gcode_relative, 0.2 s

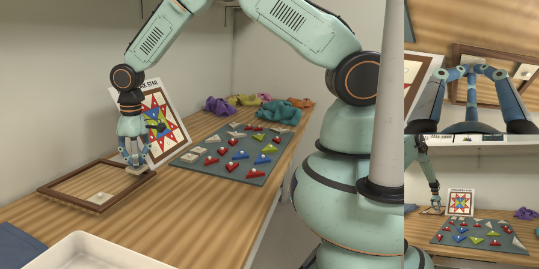R 529 141 68, -1 -2 -100, 34 94 -2, 8, tips 0 -12 146, 10 7 147, -10 6 146. Base. Camera 16 740 419, 42 -85 -33, -90 -44 1

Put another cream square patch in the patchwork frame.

G91 G1 X3.4 Y-0.8 Z-3.0 A0.0 B0.0 C0.0 S0.0
